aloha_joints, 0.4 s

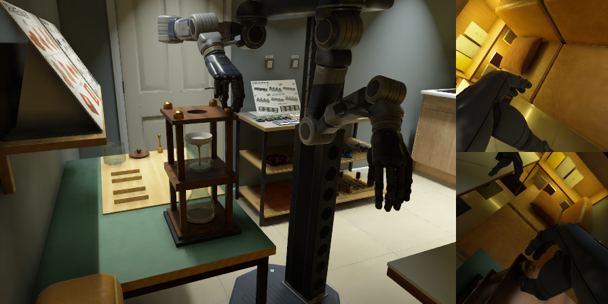R joints 11 93 -90 92 99 -54 -10, 386 127 389, 0 0 -100, 1 100 0, 33, tips 15 23 124, 23 71 126, 6 71 126, -10 40 66, -22 39 60. L joints 83 -6 -7 123 17 -85 -27, 223 481 236, 0 0 -100, -70 -72 0, 96, tips 15 12 123, 21 -106 124, 4 -106 125, -13 -107 122, -28 -104 102. Torso joints 764. Base. Camera 853 857 547, -51 -80 -32, -85 53 0
[1.443, -0.105, -0.117, 2.155, 0.298, -1.476, -0.471, 1.00, 0.015, 0.012, 0.123, 0.021, -0.106, 0.124, 0.004, -0.106, 0.125, -0.013, -0.107, 0.122, -0.028, -0.104, 0.102, 0.189, 1.616, -1.568, 1.604, 1.724, -0.935, -0.183, 0.35, 0.015, 0.023, 0.124, 0.023, 0.071, 0.126, 0.006, 0.071, 0.126, -0.010, 0.040, 0.066, -0.022, 0.039, 0.060, 0.764, 0.000, 0.000, 0.000]

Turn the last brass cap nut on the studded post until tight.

[1.444, -0.108, -0.116, 2.152, 0.300, -1.471, -0.474, 1.00, 0.015, 0.012, 0.123, 0.021, -0.106, 0.124, 0.004, -0.106, 0.125, -0.013, -0.107, 0.122, -0.028, -0.104, 0.102, -0.003, 1.469, -1.388, 1.199, 1.990, -1.427, -1.145, 0.34, 0.015, 0.024, 0.124, 0.023, 0.071, 0.126, 0.006, 0.072, 0.126, -0.010, 0.041, 0.066, -0.021, 0.040, 0.060, 0.765, 0.000, 0.000, 0.000]
